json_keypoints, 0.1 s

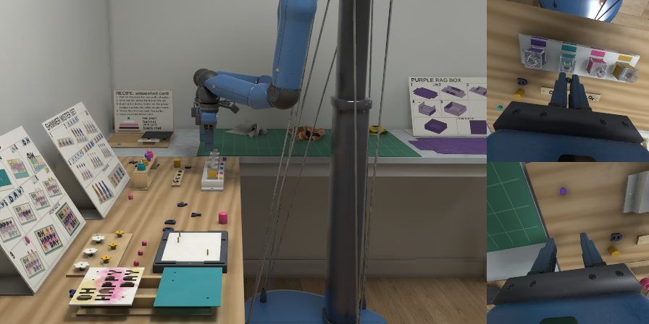R 382 -294 91, 0 0 -100, 0 100 0, 45. L 349 -40 106, 1 0 -100, 1 100 0, 10. Base. Camera 250 1959 536, -1 -97 -23, -100 1 1
{"right": {"points": [382.2, -293.9, 210.9, 382.0, -326.4, 90.9, 381.7, -261.4, 90.9]}, "left": {"points": [348.4, -40.3, 225.9, 349.3, -24.9, 105.9, 349.0, -55.4, 105.9]}, "base": [0.0, 0.0, 0.000]}

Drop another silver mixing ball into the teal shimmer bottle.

{"right": {"points": [382.7, -293.9, 210.7, 382.6, -326.4, 90.7, 382.3, -261.4, 90.7]}, "left": {"points": [334.6, -44.8, 219.6, 334.7, -30.8, 99.6, 334.8, -58.4, 99.6]}, "base": [0.0, -0.1, 0.000]}
